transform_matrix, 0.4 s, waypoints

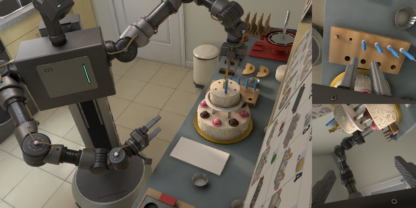R 364 321 961, -48 86 18, -36 -1 -93, 110. L 144 741 991, 1 0 -100, 65 76 0, 23. Base. Camera 1135 226 1758, -74 10 -66, 22 97 -10
right matrix: 0.804 -0.357 -0.476 0.364 0.508 -0.005 0.862 0.321 -0.310 -0.934 0.177 0.961; gripper: 0.110
left matrix: -0.756 0.654 0.006 0.144 0.654 0.756 -0.003 0.741 -0.007 0.002 -1.000 0.991; gripper: 0.023
base: 0.000 0.000 0.000

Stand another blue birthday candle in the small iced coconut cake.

right matrix: 0.804 -0.357 -0.476 0.364 0.508 -0.004 0.861 0.320 -0.310 -0.934 0.178 0.961
left matrix: -0.757 0.653 0.004 0.133 0.653 0.757 0.001 0.748 -0.002 0.004 -1.000 0.969
